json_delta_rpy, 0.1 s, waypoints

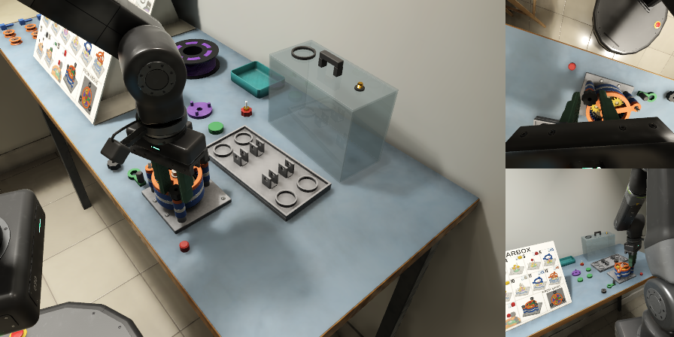R 427 -53 85, 0 1 -100, -69 73 0, 32. Base. Camera 407 -542 567, 22 70 -68, 95 -31 -1

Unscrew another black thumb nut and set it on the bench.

{"arm": {"position": {"x": 0.3, "y": 0.2, "z": 0.7}, "rotation": {"roll": -0.5, "pitch": 0.1, "yaw": -8.0}, "grip": 0.00}, "base": {"forward": -0.5, "left": 0.1, "turn_left": 0.0}}
